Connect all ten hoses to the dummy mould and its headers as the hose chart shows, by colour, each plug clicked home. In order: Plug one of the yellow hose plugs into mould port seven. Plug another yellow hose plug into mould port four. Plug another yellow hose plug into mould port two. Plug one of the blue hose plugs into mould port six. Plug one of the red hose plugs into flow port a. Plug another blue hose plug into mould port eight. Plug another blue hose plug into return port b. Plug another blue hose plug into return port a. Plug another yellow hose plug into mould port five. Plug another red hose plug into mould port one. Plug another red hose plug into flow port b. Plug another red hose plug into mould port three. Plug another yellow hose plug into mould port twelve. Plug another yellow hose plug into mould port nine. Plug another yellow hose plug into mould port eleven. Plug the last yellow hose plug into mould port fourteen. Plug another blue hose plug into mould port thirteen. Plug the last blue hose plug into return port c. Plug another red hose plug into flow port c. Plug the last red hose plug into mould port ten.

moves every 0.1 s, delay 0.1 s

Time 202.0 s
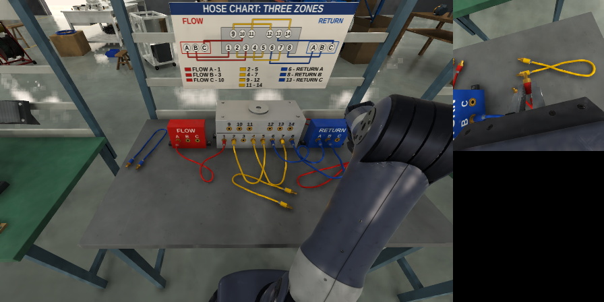C544 R633616367555583508515500401014e559536292 E500544

R515431502503475491500
R514432502504476490500
R513430503506477490500
R513430503507480489500
R513430503508483488500
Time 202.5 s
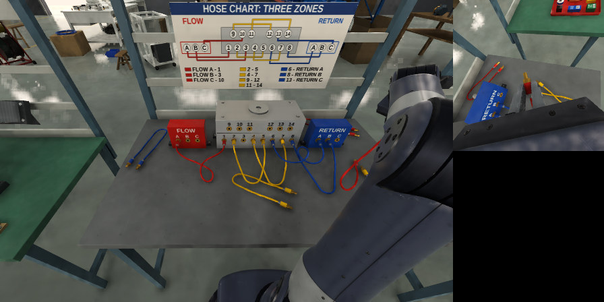C544 R640578368558571540555501417014e553531277 E500544

R512429503510486487500
R511430502512488487500
R511429502513489488500
R511427502513489488500
R509429502514489488500
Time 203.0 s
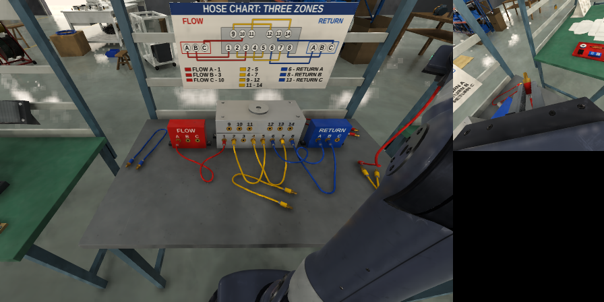C544 R647540369559546566574501433014e553530273 E500544

R504430501514489489500
R487437498511488492500
R467447495508488495500
R447468492503489498500
R434488490498490501500
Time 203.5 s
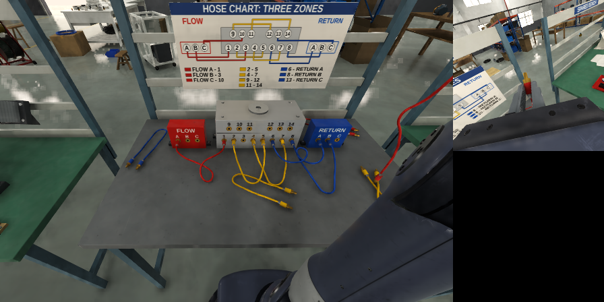C544 R639507368549523584586500450014e549529268 E500544

R429500489495492503500
R430503489493493504500
R431504489493492503500
R432504488493492503500
R431504488492492503500
